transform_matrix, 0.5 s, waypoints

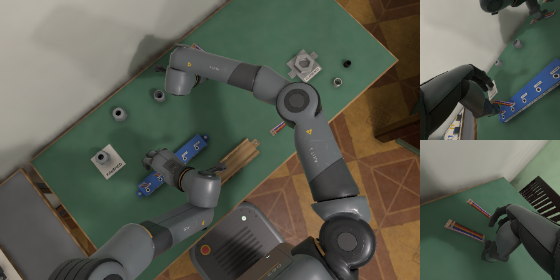R 665 -282 30, 0 -1 -100, 24 -97 1, 19, tips 17 22 108, 26 71 109, 6 44 75, -13 40 67. L 471 0 134, 10 36 -93, -99 -7 -13, 43, tips 17 -17 124, 26 -77 125, 6 -77 125, -15 -77 121. Camera 317 -59 1057, 14 -11 -98, -62 -78 -1
right matrix: 0.971 0.239 0.004 0.665 0.239 -0.971 -0.007 -0.282 0.002 0.008 -1.000 0.030; gripper: 0.019; thumb: 0.017 0.022 0.108; index: 0.026 0.071 0.109; middle: 0.006 0.044 0.075; ring: -0.013 0.040 0.067
left matrix: 0.109 -0.989 0.103 0.471 -0.932 -0.066 0.356 0.000 -0.345 -0.135 -0.929 0.134; gripper: 0.043; thumb: 0.017 -0.017 0.124; index: 0.026 -0.077 0.125; middle: 0.006 -0.077 0.125; ring: -0.015 -0.077 0.121

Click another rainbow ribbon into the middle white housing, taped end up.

right matrix: 0.971 0.239 0.004 0.667 0.239 -0.971 -0.007 -0.283 0.002 0.008 -1.000 -0.003; gripper: 0.020; thumb: 0.017 0.021 0.108; ring: -0.013 0.040 0.066
